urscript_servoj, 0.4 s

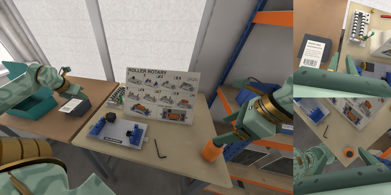R joints 84 31 -59 113 -133 117 -40, 447 -58 223, 9 35 -93, 98 -21 1, 98. L joints 128 120 -108 119 -134 89 -8, 342 583 157, 49 14 -86, 31 -95 1, 24. Torso joints 315. Base. Head 32 39. Camera 148 46 512, 66 42 -63, 53 -85 0
servoj([1.4621, 0.5325, -1.0260, 1.9651, -2.3150, 2.0413, -0.6899]) # right
rq_move(28) # right
servoj([2.2277, 2.0949, -1.8843, 2.0785, -2.3338, 1.5542, -0.1366]) # left
rq_move(200) # left
set_torso([0.315])
set_base([0.000, 0.000, 0.0000])
set_head([0.5620, 0.6755])

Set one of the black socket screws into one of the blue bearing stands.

servoj([1.4612, 0.5358, -1.0243, 1.9684, -2.3138, 2.0414, -0.6901]) # right
servoj([2.2269, 2.0962, -1.8816, 2.0832, -2.3352, 1.5569, -0.1354]) # left
set_base([0.021, 0.093, -0.0064])
